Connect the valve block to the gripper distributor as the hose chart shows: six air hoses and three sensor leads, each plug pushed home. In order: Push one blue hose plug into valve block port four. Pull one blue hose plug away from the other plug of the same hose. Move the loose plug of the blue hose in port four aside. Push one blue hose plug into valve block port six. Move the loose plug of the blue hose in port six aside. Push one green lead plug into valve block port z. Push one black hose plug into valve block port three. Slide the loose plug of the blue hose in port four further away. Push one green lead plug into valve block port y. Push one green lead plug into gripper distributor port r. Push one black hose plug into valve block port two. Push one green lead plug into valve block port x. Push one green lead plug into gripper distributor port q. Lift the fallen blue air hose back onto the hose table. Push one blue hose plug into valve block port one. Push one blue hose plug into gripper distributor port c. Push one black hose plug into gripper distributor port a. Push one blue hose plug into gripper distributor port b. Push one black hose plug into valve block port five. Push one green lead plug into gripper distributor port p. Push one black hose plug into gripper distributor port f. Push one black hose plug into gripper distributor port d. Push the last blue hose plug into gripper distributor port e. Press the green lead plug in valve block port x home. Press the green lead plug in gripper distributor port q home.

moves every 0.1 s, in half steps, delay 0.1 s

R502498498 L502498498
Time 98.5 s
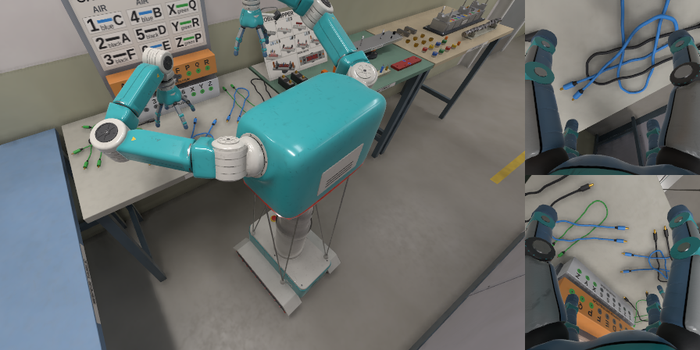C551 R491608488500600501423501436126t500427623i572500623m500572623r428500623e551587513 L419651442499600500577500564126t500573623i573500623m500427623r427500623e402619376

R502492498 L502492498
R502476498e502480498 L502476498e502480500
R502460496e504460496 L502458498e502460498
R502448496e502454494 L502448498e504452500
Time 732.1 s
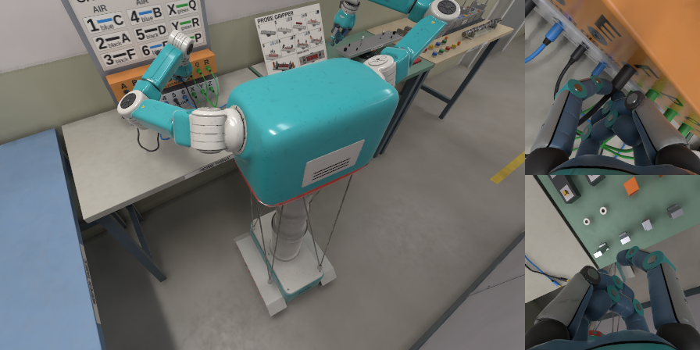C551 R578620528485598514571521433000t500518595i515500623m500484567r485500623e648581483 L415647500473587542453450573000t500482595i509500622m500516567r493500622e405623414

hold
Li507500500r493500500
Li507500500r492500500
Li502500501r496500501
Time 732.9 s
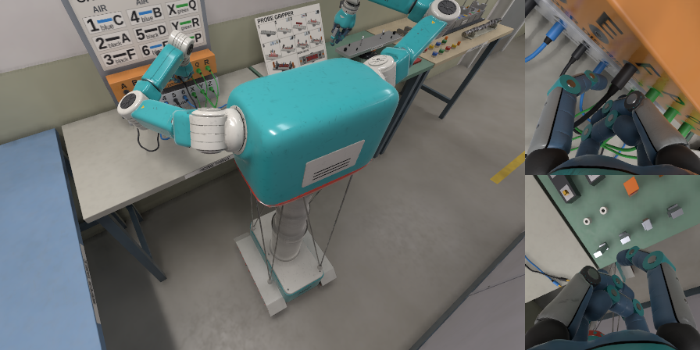C551 R578620528485598514571521433000t500518595i515500623m500484567r485500623e648581483 L415647500473587542453451573000t500482595i516500623m500516567r484500623e405623414

hold
L503486492i499500500
L511474485502502500500
L526458478502512500500
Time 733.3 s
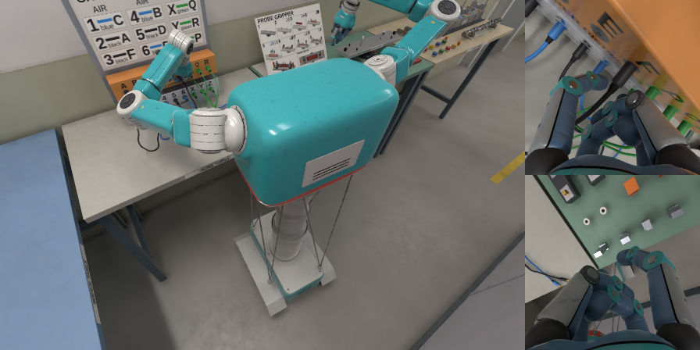C551 R578620528485598514571521433000t500518595i515500623m500484566r485500623e648581483 L415645499473587542453450573000t500482595i515500623m500516566r485500623e405623414

L542450471500524500500
L558456469500538500500
L570472474500552500500
L574488476500558500500
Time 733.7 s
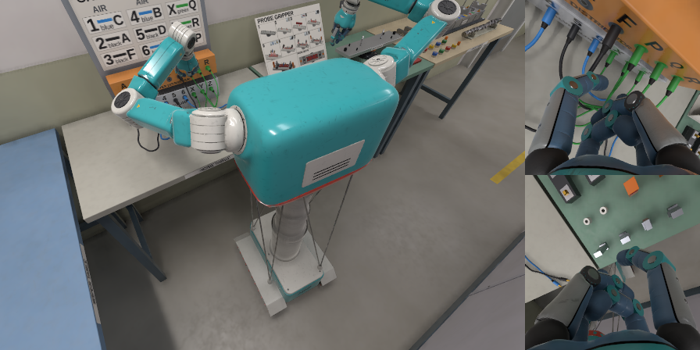C551 R578620528485598514571521433000t500518595i515500623m500484567r485500623e648581483 L428636493486586548476450583000t500482595i515500623m500516567r485500623e402619412

L574500476500558500500
L572512476500558500500
L573520478500560500500
L573528478500560500500
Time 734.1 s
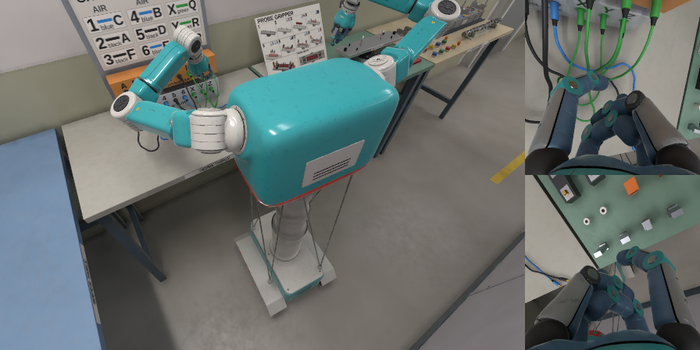C551 R578620528485598514571521433000t500518595i515500623m500484567r485500623e648581483 L443638489505587550509450586000t500482595i515500623m500516567r485500623e402621410

L571530478500558498500
L571532478500558498500
L571532480500558500500
L573532480500558500500
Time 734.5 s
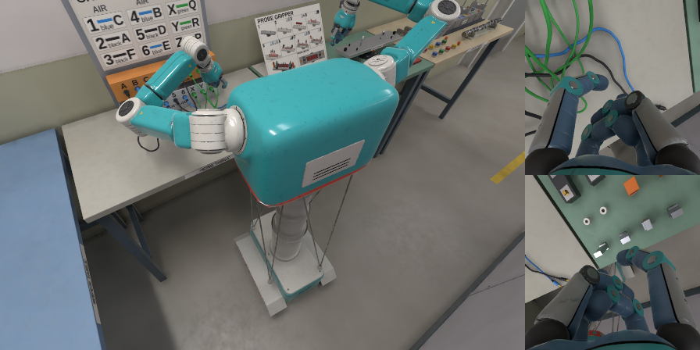C551 R578620528485598514571521433000t500518595i515500623m500484567r485500623e648581483 L461646484528587541550450571000t500482595i515500623m500516567r485500623e404628411

L573532480500558500500
L571534480500558500500e528530522
L571534480502558500500
L573534482502558500500
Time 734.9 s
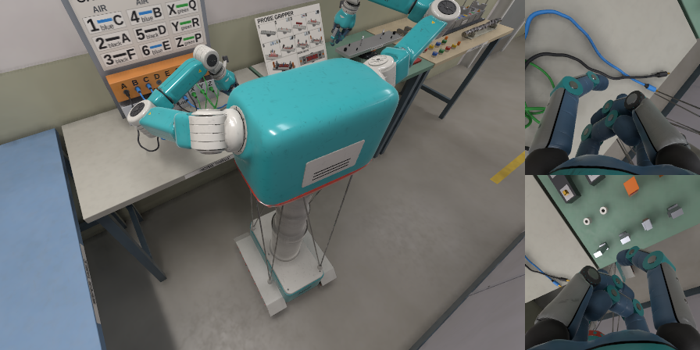C551 R578620528485598514571521433000t500518595i515500623m500484567r485500623e648581483 L475654481541587527573450547000t500482595i515500623m500516567r485500623e409632415

L573530482500558500500
L573532482500558500500
L573534482500558500500
L575540480500558500500
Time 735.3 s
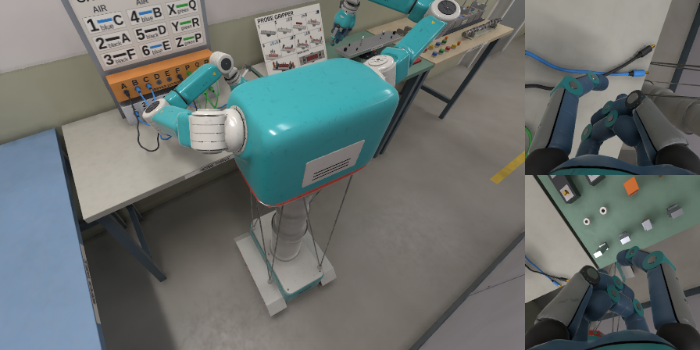C551 R578620528485598514571521433000t500518595i515500623m500484566r485500623e648581483 L491661477549587507586450511000t500482595i515500623m500516566r485500623e417635422

L573548480500552500500
L555556486500536500500
L537556491502520500500
L522546494
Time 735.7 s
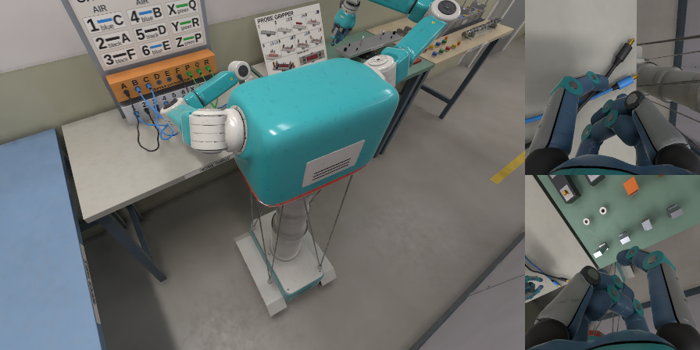C551 R578620528485598514571521433000t500518595i515500623m500484567r485500623e648581483 L506675473548587489585450481000t500482595i515500623m500516567r485500623e430640429

L512530495
L504514498500500500500
hold
hold
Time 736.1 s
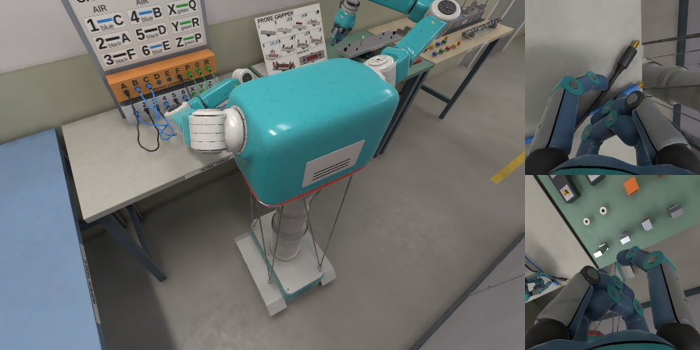C551 R578620528485598514571521433000t500518595i515500623m500484567r485500623e648581483 L507679473548587489585450480000t500482595i515500623m500516567r485500623e431642429

hold
L506500498500496500500
L512504495500494500500
L515506493500492500500
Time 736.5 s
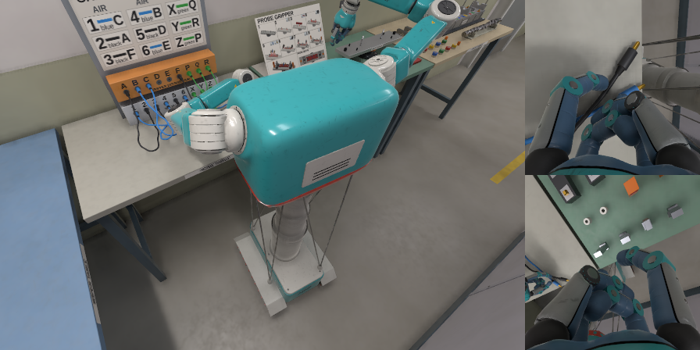C551 R578620528485598514571521433000t500518595i515500623m500484567r485500623e648581483 L508679473549587490585450482000t500482595i515500623m500516567r485500623e431643429

L517506493500490500500
L518508495500490500500
L516512497500492500500
L514514497
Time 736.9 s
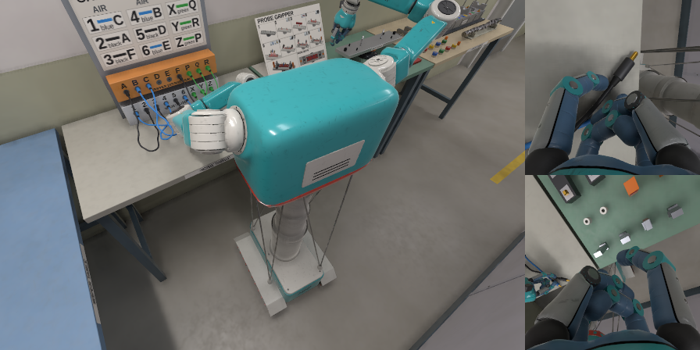C551 R578620528485598514571521433000t500518595i515500623m500484567r485500623e648581483 L512682472549587493586450488000t500482595i515500623m500516567r485500623e433645428

L510516497500498500500
L508514497
L506512498
L504506498
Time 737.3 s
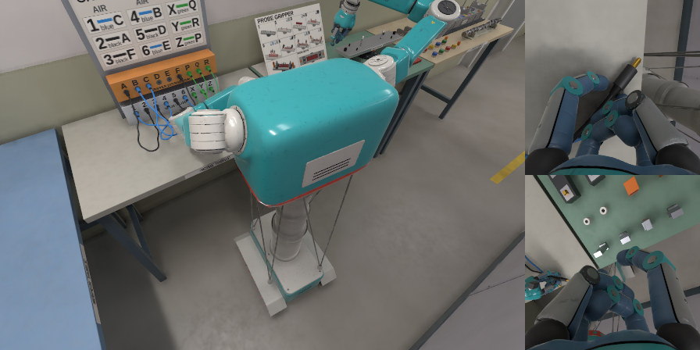C551 R578620528485598514571521433000t500518595i515500623m500484566r485500623e648581483 L514685472550587494586450489000t500482595i515500623m500516566r486500623e434647428

Lr498500501
Li501500501r497500501
Li502500502r495500502
Lr494500502
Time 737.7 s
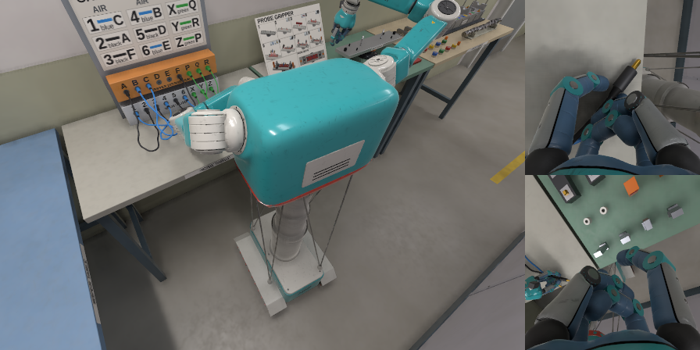C551 R578620528485598514571521433000t500518595i515500623m500484567r485500623e648581483 L514685472550586494586450489000t500482595i514500623m500516567r486500622e434647428

L502508498i504500503r493500503
L502510496i505500503
Li502500501r500500501
Li504500501r499500501
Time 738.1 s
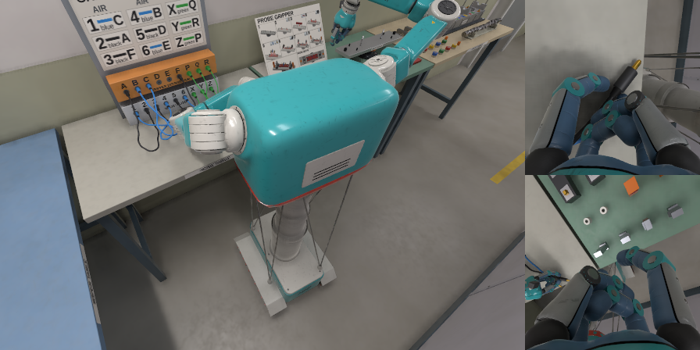C551 R578620528485598514571521433000t500518595i515500623m500484567r485500623e648581483 L514685472550586494586450489000t500482595i513500623m500516567r485500623e434647428

Li505500501
Li506500502r498500502
L500510498i493500500r507500500
Li489500496r510500496
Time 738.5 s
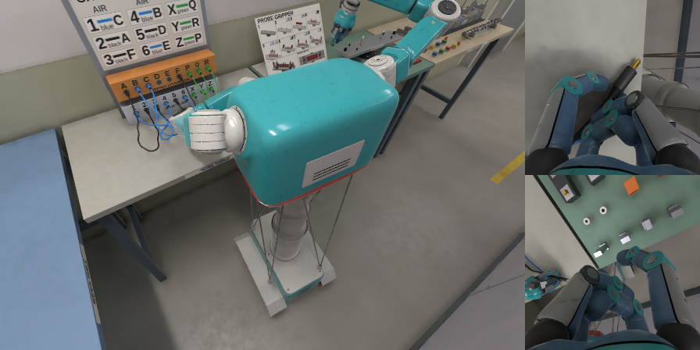C551 R578620528485598514571521433000t500518595i515500623m500484567r485500623e648581483 L514685471550586494586450489000t500482595i515500622m500516567r487500622e434647428

Lr509500497
Li496500498r504500499
Li500499501r501499501
Li501499501r499499501
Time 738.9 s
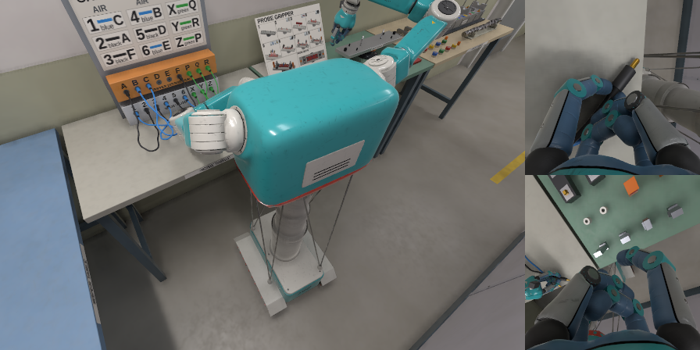C551 R578619528485598514571521433000t500518595i515500623m500484567r485500623e648581483 L514686471550586494586450489000t500482595i510500621m500516567r492500621e434647428

Li501499501r498499502
hold
hold
hold
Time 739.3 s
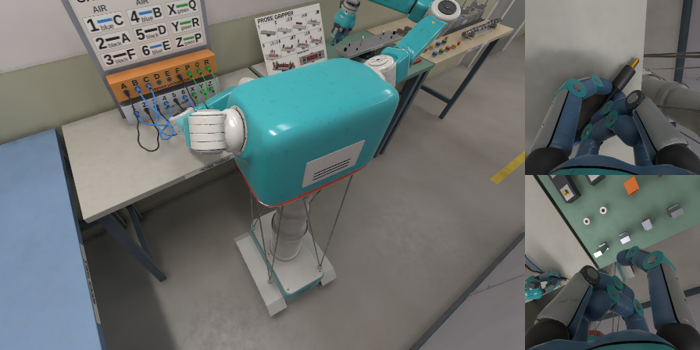C551 R578620528485598514571521433000t500518595i515500623m500484566r485500623e648581483 L514686471550586494586450489000t500482595i510500622m500516566r492500622e434647428

Li491500497r510500494
Li486500491r514500491
hold
Li487500492
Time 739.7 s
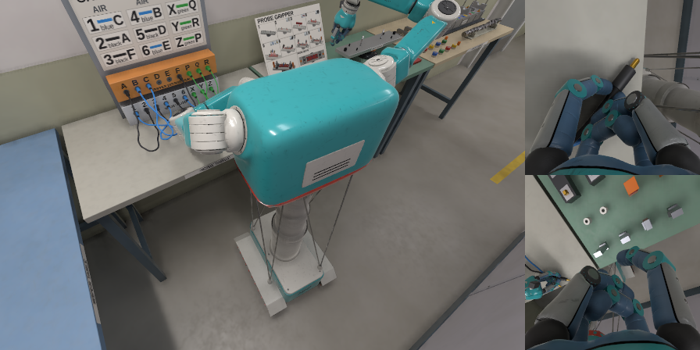C551 R578620528485598514571521433000t500518595i515500623m500484567r485500623e648581483 L514686472550586494586450489000t500482595i509500621m500516567r493500621e434647428

hold
hold
Lr512500493
hold
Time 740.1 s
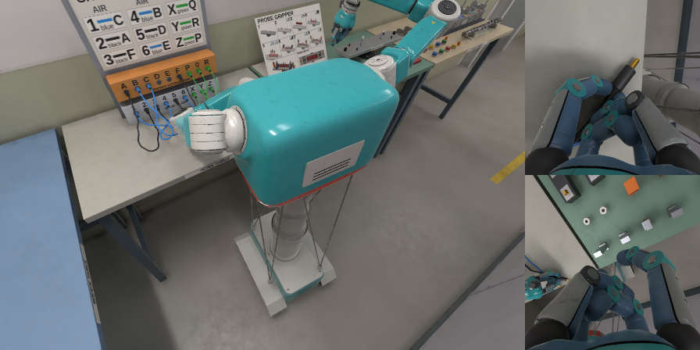C551 R578620528485598514571521433000t500518595i515500623m500484567r485500623e648581483 L514686472550586494586450489000t500482595i510500621m500516567r493500621e434647428

hold
L498498498
L498486496498500500500
L497462490498502496500e494494500
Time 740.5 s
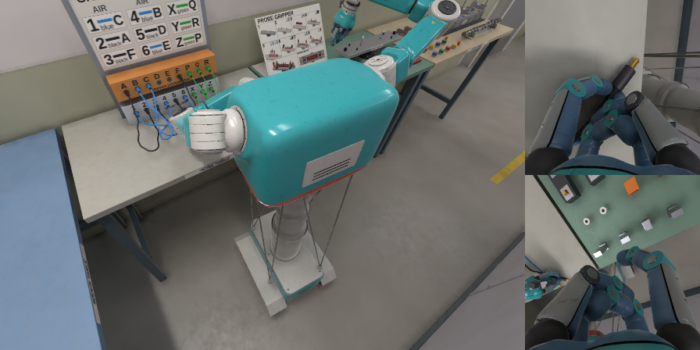C551 R578620528485598514571521433000t500518595i515500623m500484567r485500623e648581483 L514685471550586494586450489000t500482595i510500621m500516567r493500621e434647428

L493438485500506494500e486488499
L486424477497506492500r513500492
L478416474497502490500
L466418475497496488500r513500491
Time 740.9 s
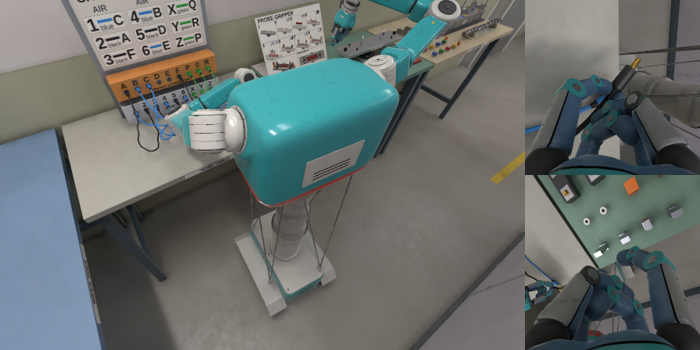C551 R578620528485598514571521433000t500518595i515500623m500484567r485500623e648581483 L512672468554584491583445487000t500482595i510500621m500516567r493500621e431644428

L456420475497488488500
L448424478497480490500r514500491
L444426478499476492500
L444428478499474492500
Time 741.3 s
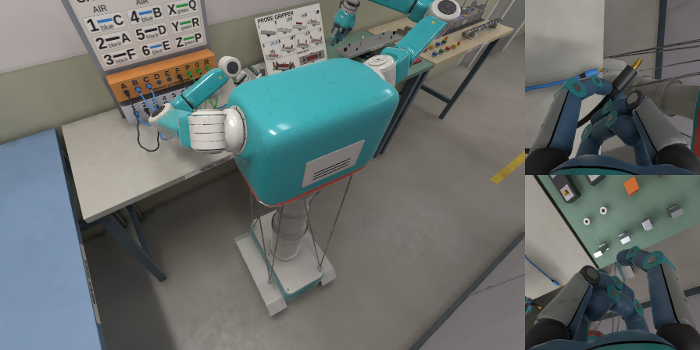C551 R578620528485598514571521433000t500518595i515500623m500484566r485500623e648581483 L500653462561579499579438499000t500482595i510500621m500516567r493500621e417639420

L444428478499474490500
L442428480499472492500
L438432483502472494500e456480453
L434434483502472494500
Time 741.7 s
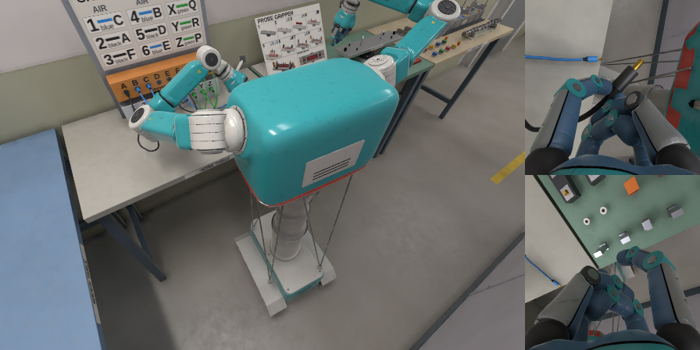C551 R578620528485598514571521433000t500518595i515500623m500484567r485500623e648581483 L489639458565575511574434513000t500482595i510500621m500516567r493500621e409635413

L432438483500470494500
L429444487500468498500
L423450492500466500500
L419454494500464502500
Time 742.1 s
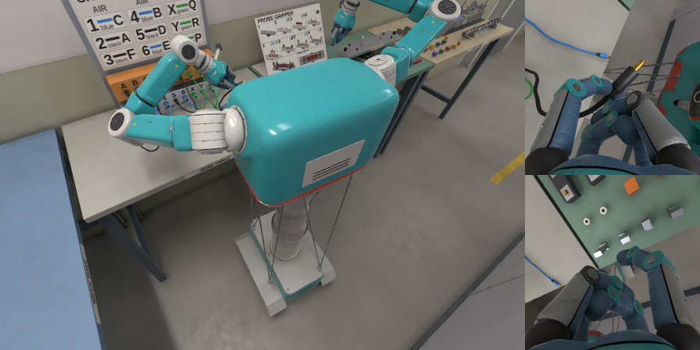C551 R578620528485598514571521433000t500518595i515500623m500484567r485500623e648581483 L471626456561574529566432532000t500482595i510500621m500516567r493500621e397627398

L419458494498464502500
L419460496498464502500
L417464496498464504500
L418470498496460504500
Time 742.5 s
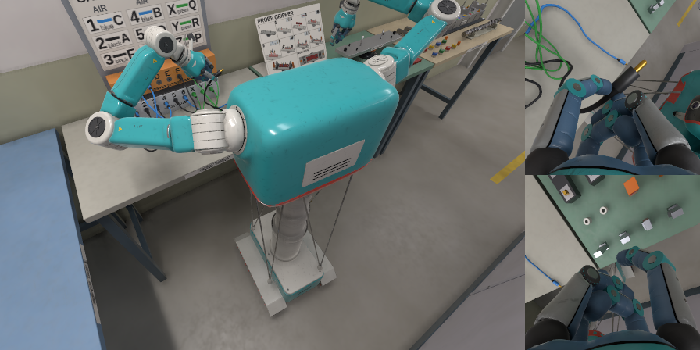C551 R578620528485598514571521433000t500518595i515500623m500484567r485500623e648581483 L455618455552575542558433547000t500482595i510500621m500516567r493500621e393621388

L420478500496454502500
L428490504498452502500
L434500507498452502500
L442508508496452502500
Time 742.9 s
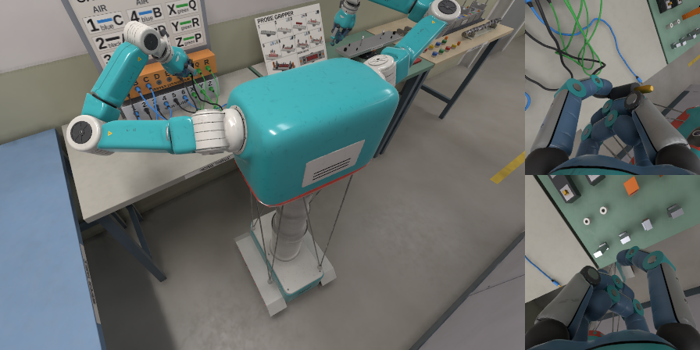C551 R578620528485598514571521433000t500518595i515500623m500484567r485500623e648581483 L436615456531577556536436567000t500482595i510500621m500516567r493500620e390614374

L449516510496450502500e498492480
L451520510498450502500
L451520510498452502500
L453522512496452502500
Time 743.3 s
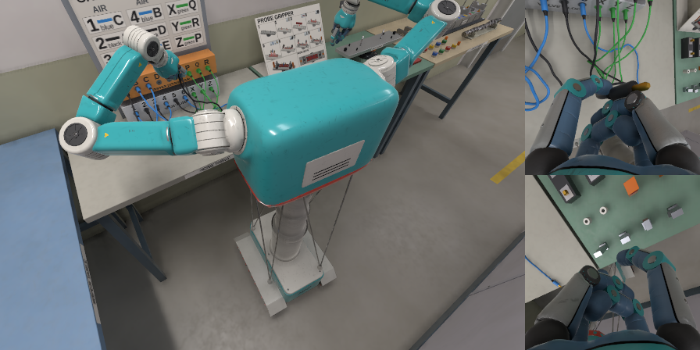C551 R578620528485598514571521433000t500518595i515500623m500484566r485500623e648581483 L424619459508578562510437577000t500482595i510500621m500516567r493500620e389612370

L455526516496450502500i486500492
L456532522496450500500
L458540527496452500500i486500491
L461550535496452500500
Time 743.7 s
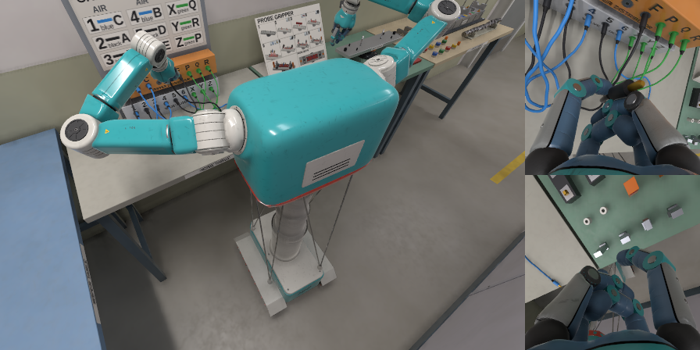C551 R578620528485598514571521433000t500518595i515500623m500484567r485500623e648581483 L414627463485580559480440577000t500482595i510500621m500516567r494500620e390613374

L463560541496454500500
L465566545494462498500
L470566546494472498500
L471562544494484498500
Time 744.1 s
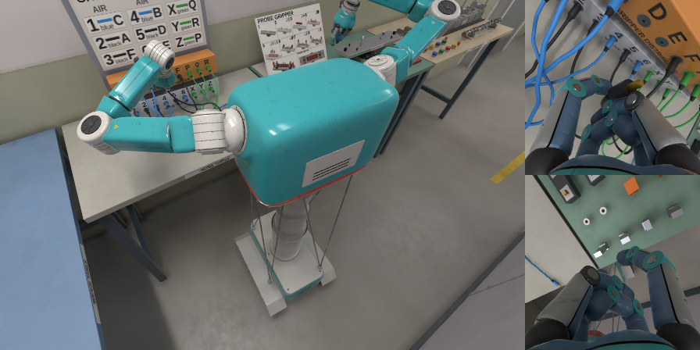C551 R578620528485598514571521433000t500518595i515500623m500484567r485500623e648581483 L406639472471582550460442571000t500482595i510500621m500516567r494500620e391618383

L475554538494494496500
L482534527
L489516519
L495504508
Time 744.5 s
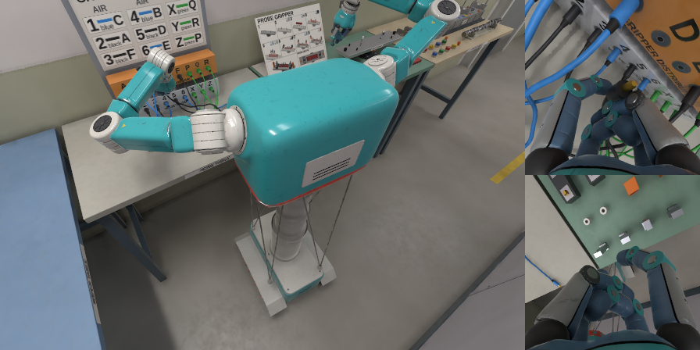C551 R578620528485598514571521433000t500518595i515500623m500484567r485500623e648581483 L401650480470584545455446571000t500482595i510500621m500516567r494500620e394624390

hold
hold
hold
L505494492
L511490483
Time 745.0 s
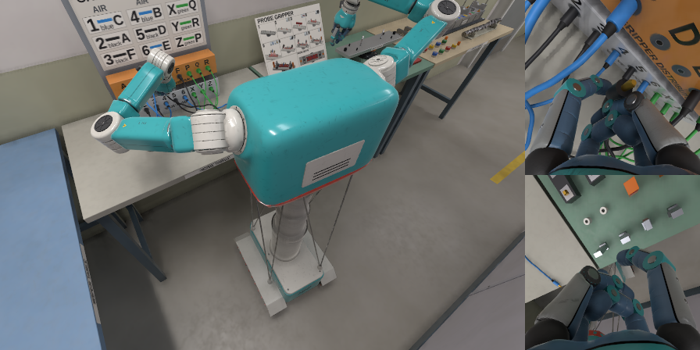C551 R578620528485598514571521433000t500518595i515500623m500484567r485500623e648581483 L400650480470584546455446571000t500482595i510500621m500516567r494500620e394624390

L516486475
L522480470498502500500
L534464477498508500500
L548450494500514500500
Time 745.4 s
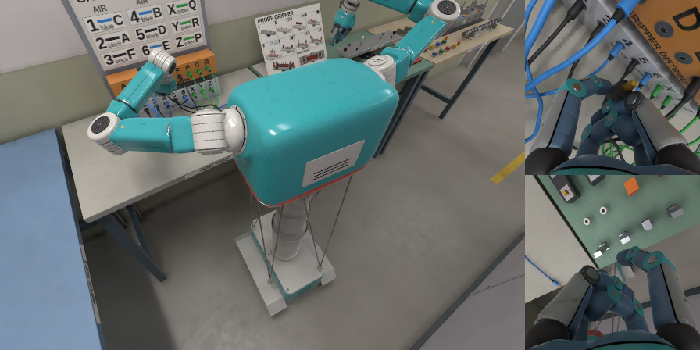C551 R578620528485598514571521433000t500518595i515500623m500484566r485500623e648581483 L404648475471584546456446571000t500482595i510500621m500516567r494500620e393623388

L560446521500520500500
L567452541500524500500
L572466553500526500500
L579480556500528500500
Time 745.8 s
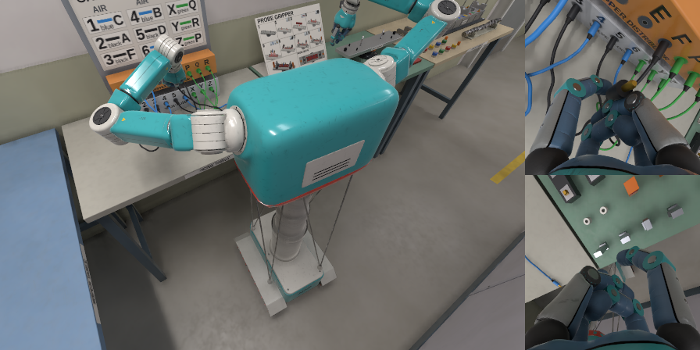C551 R578620528485598514571521433000t500518595i515500623m500484567r485500623e648581483 L418637481478584550468446578000t500482595i510500621m500516567r494500620e396619399

L581490556500526500500
L581496556500526500500
L581498556502526500500
L581498556502526500500
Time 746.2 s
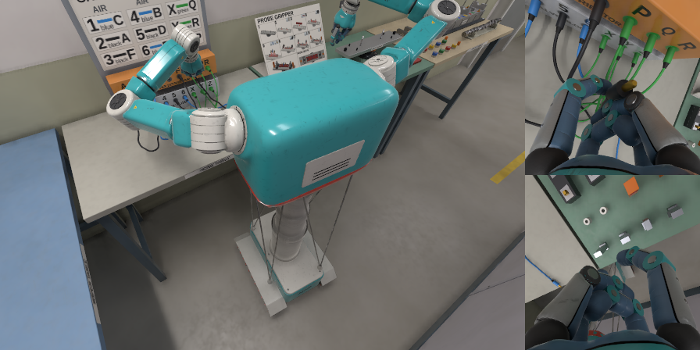C551 R578620528485598514571521433000t500518595i515500623m500484567r485500623e648581483 L436636494489584553484446583000t500482595i510500621m500516567r494500620e404619414

L579498556500526500500
L579504556500526500500
L576518554502526498500
L572532551502528498500
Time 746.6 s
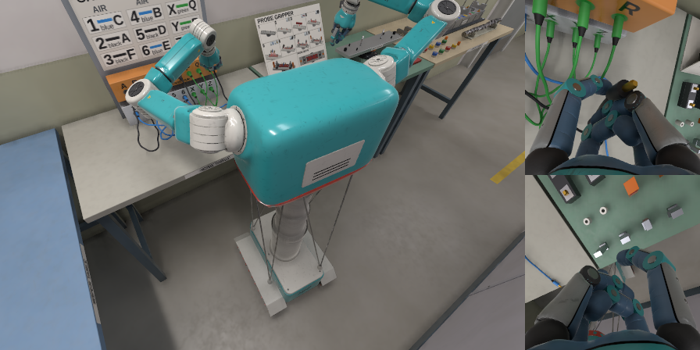C551 R578620528485598514571521433000t500518595i515500623m500484567r485500623e648581483 L451636505498584554499446584000t500482595i510500621m500516567r494500620e411618424

L566548545502528500500
L557564540500528500500
L549576534500528500500
L542580529502526500500
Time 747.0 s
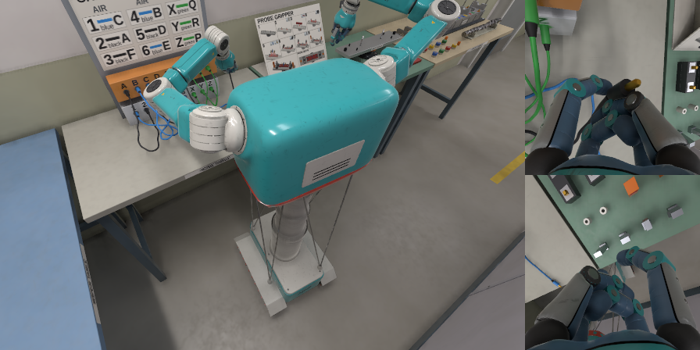C551 R578620528485598514571521433000t500518595i515500623m500484567r485500623e648581483 L467649517512585552519447582000t500482595i510500621m500516567r494500620e423624432

L538580525502524500500
L534576523502522500500
L530570522502520500500
L525564518500516500500
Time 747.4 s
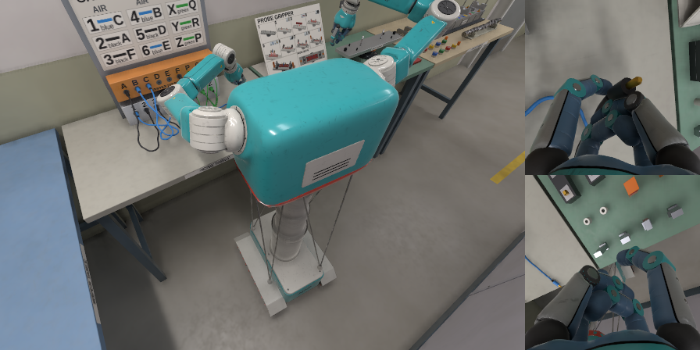C551 R578620528485598514571521433000t500518595i515500623m500484566r485500623e648581483 L474665523520584550532446578000t500482595i510500621m500516567r494500620e429630434

L519554513500512498500
L515546507502508500500
L506540502502504500500
L502534498
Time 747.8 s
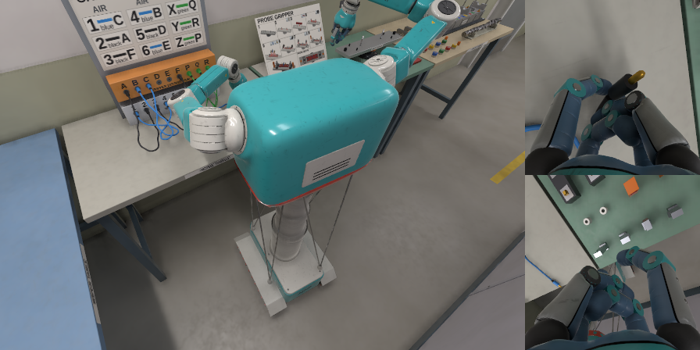C551 R578620528485598514571521433000t500518595i515500623m500484567r485500623e648581483 L479678526525584548539446574000t500482595i510500621m500516567r494500620e435635435

L500524498500500500500
L500516498
hold
L502500498
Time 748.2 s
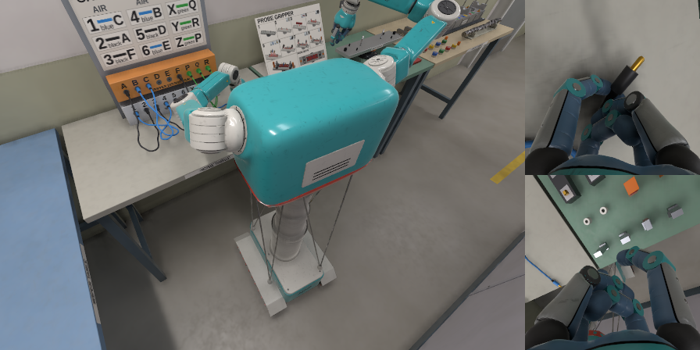C551 R578620528485598514571521433000t500518595i515500623m500484567r485500623e648581483 L479685526526584548539446574000t500482595i510500621m500516567r494500620e436637435

hold
Lr513500491
Li501500498r498500499
Li507500500r493500500
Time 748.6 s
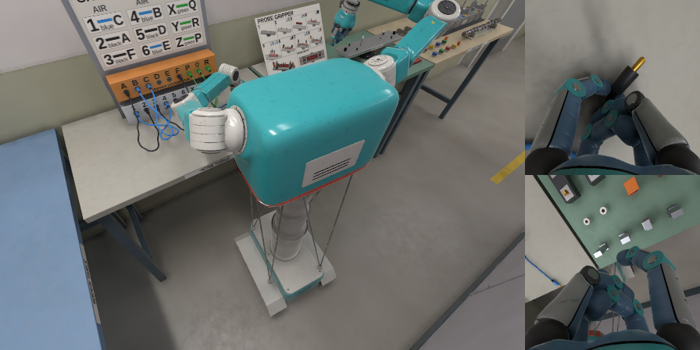C551 R578620528485598514571521433000t500518595i515500623m500484567r485500623e648581483 L479685526526584548539446574000t500482595i510500620m500516567r494500620e436638435

Li507500500r493500500
Li507500499r493500500
Li505500500r490500501
Li501500502r495500503
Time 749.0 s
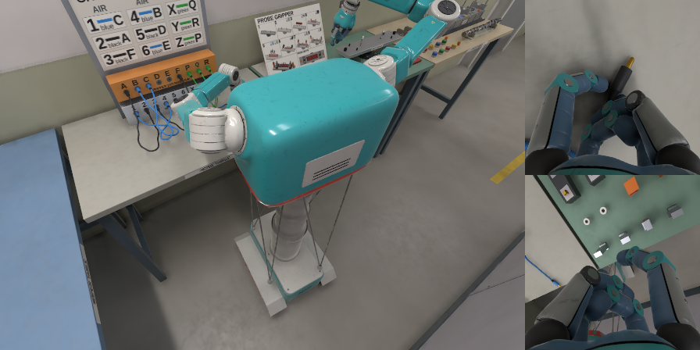C551 R578620528485598514571521433000t500518595i515500623m500484567r485500623e648581483 L479685526526584548539446574000t500482595i517500619m500516567r485500619e436638435

L500498500i497500502r499500503
Lr503500502
Li498500502r503500501
Lr503500501
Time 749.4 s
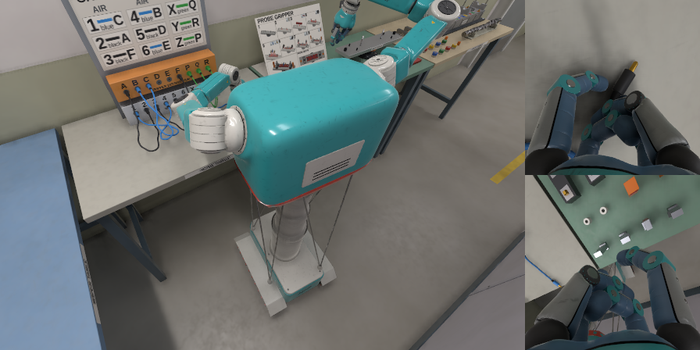C551 R578620528485598514571521433000t500518595i515500623m500484566r485500623e648581483 L479685526526584548539446574000t500482595i515500622m500516567r484500622e437638435

Lr504500501
hold
hold
Lr501500500
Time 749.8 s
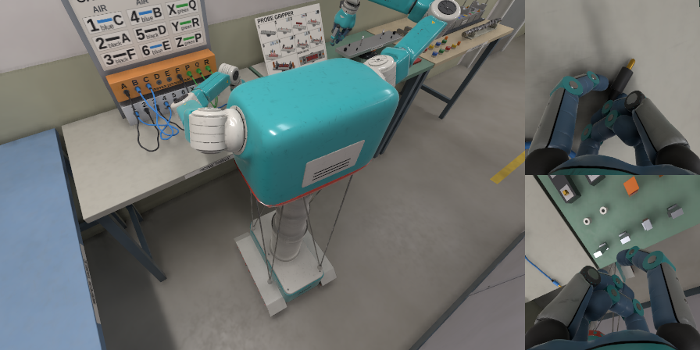C551 R578620528485598514571521433000t500518595i515500623m500484567r485500623e648581483 L479685526526584548539446574000t500482595i515500623m500516567r487500623e436637435

Lr498500500
Lr496500499
L500496498r493500500
L500490498r493500499
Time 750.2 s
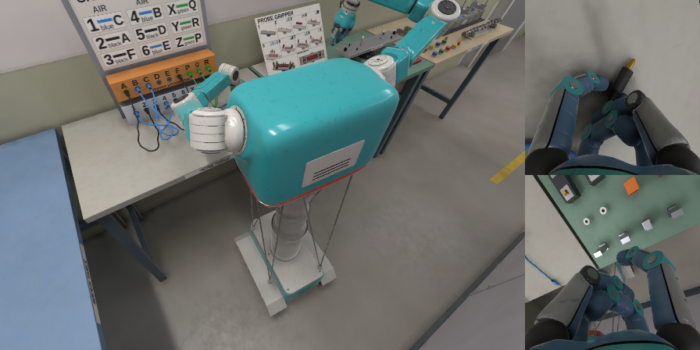C551 R578620528485598514571521433000t500518595i515500623m500484567r485500623e648581483 L479685526526584548539446574000t500482595i515500623m500516567r485500623e436637435

L500478494r499500500
L501460484498498502500r502500500
L502448470494494502500r504500501e479490494
L500438454492490503500
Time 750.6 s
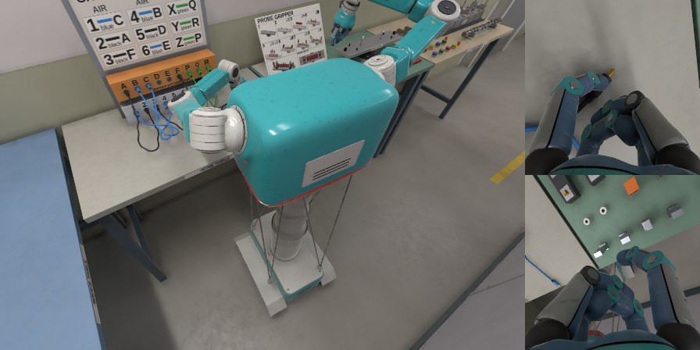C551 R578620528485598514571521433000t500518595i515500623m500484567r485500623e648581483 L479678523524585547538448576000t500482595i515500623m500516567r483500623e433635434

L497434440492486505500
L492434428492484505500
L486440421492480503500
L479446413492474503500
